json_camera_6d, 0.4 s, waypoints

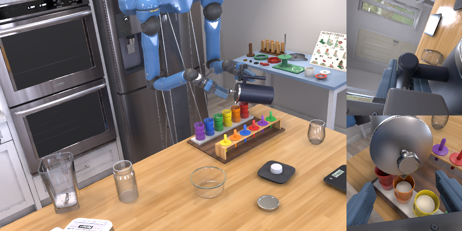R 293 -122 2099, 88 47 3, -14 31 -94, 94. L 433 -208 2031, 49 41 -77, -5 90 44, 24. Base. Camera 1049, -11 -89 -44
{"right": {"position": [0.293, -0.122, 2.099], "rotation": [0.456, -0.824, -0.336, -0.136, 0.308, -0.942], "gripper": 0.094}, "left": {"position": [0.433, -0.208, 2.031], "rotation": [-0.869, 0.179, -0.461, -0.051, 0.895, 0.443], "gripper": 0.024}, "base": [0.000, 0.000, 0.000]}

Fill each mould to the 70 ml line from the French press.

{"right": {"position": [0.299, -0.126, 2.105], "rotation": [0.455, -0.825, -0.335, -0.136, 0.308, -0.942], "gripper": 0.094}, "left": {"position": [0.451, -0.208, 2.037], "rotation": [-0.867, 0.123, -0.483, -0.118, 0.890, 0.439], "gripper": 0.000}, "base": [0.000, 0.000, 0.000]}
